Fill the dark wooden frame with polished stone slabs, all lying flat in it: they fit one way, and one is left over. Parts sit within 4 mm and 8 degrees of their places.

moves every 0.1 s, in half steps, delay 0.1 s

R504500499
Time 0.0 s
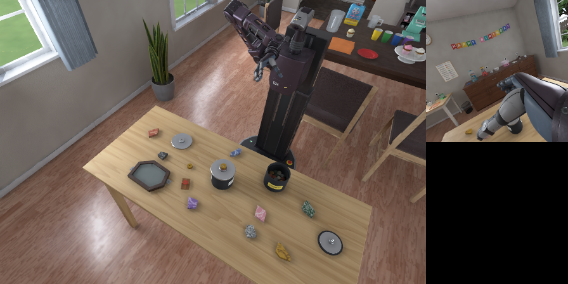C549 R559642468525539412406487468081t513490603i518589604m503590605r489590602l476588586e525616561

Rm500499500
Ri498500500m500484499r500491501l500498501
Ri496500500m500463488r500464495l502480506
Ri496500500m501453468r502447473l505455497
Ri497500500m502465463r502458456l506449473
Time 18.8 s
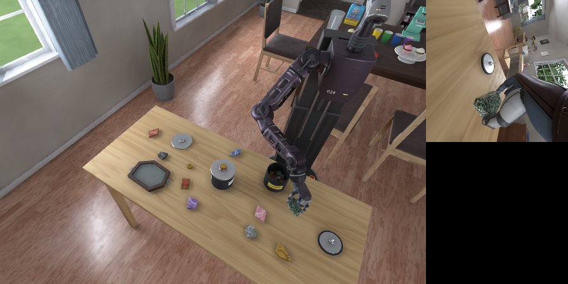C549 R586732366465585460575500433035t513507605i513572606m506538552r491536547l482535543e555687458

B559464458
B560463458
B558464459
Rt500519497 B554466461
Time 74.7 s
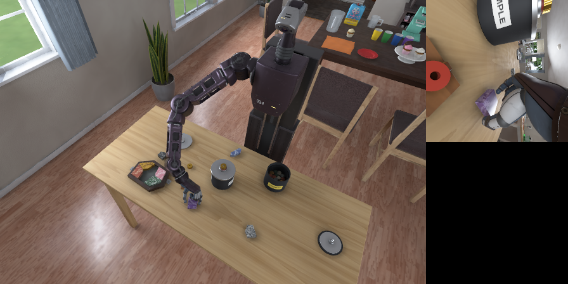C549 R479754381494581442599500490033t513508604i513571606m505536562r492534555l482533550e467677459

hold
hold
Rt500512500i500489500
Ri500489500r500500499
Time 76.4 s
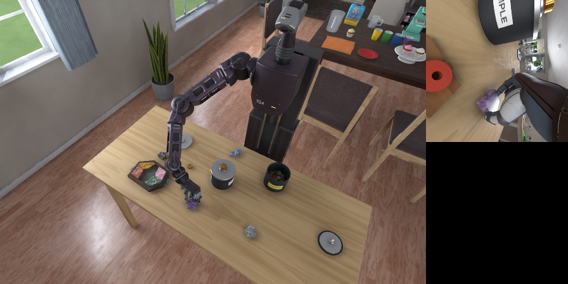C549 R479754381494581442599500489023t513515605i513564605m505536555r492534549l482534544e467678459

R499464502500502500500t501520495m500501498r500501499l500501499
R492462508500510500500
R481466514500520500500
R467472522500530500500
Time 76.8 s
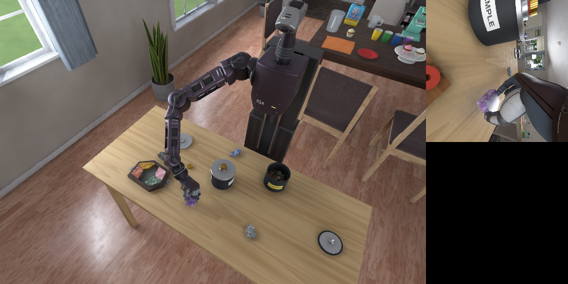C549 R478747382491581443599500485023t513515604i513564605m505537553r492535548l482535543e464673462

R455478527500540500500m500501500r499501499
R448482531500550500500
R446486531500556500500
R444490530500560500500
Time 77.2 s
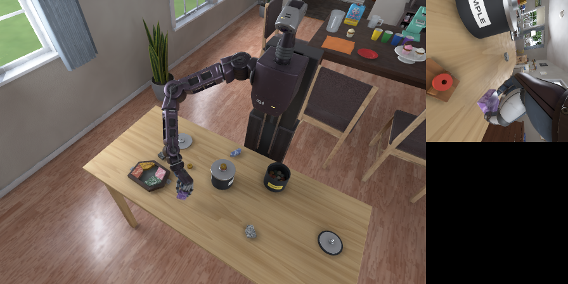C549 R466743389472582450587500451023t513515604i513564605m505538553r491535547l482535543e458665472

R446492529498562501500
R449494526498560501500
R449496526500560500500
R449496524500562500500
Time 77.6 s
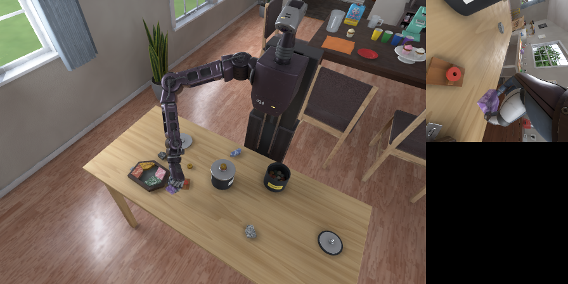C549 R454742395453581465559499419023t513515604i513564605m505538553r491535547l482535543e456658474

R449496524500562500500e498490501
R449494524501560502500e499506513
R450496528502560501500e500508508
R449496526500560500500e501504496
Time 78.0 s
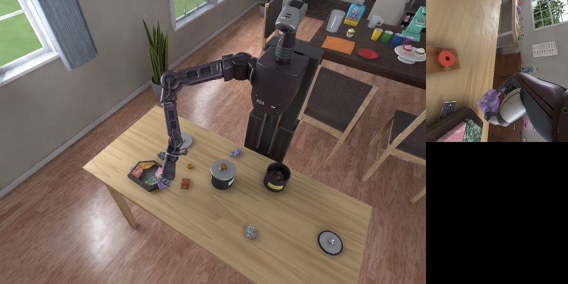C549 R442741401443581488520500402023t513515604i513564605m505538553r491535547l482535543e456657475

R447496525500560500500
R441496527501560502500
R437496528501560502500
R440500529500556500500
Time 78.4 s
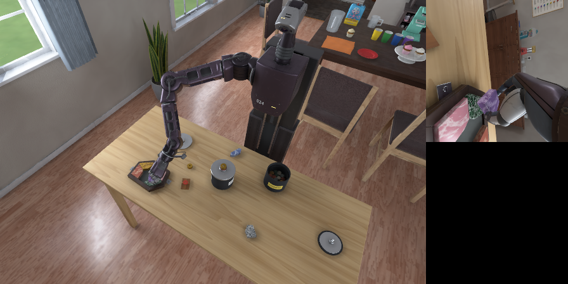C549 R432741406443581510482500402023t513515604i513564605m505538553r491535547l482535543e456657473

R445504526500548500500
R456512522501536502500
R471518514499524502500
R486518508
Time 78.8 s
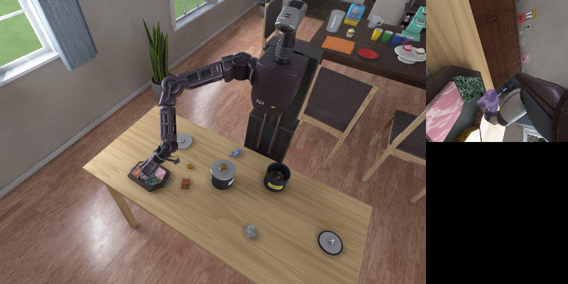C549 R421744412449581528452500412023t513515604i513564605m505538553r491535547l482535543e458661470

R495514504500504500500
hold
R504500499
hold
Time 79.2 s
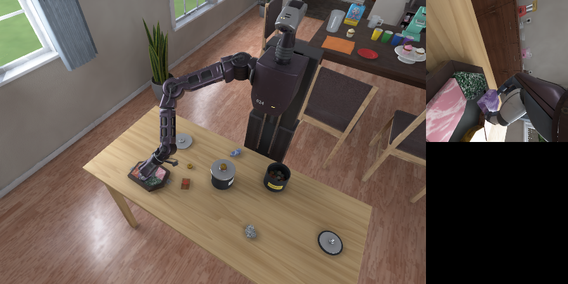C549 R420746412450582529450500413023t513515604i513564605m505538553r491535547l482535543e458662469

Rt502520495r500501499
hold
hold
R502500501501502502500
R502502501501506502500e503500487
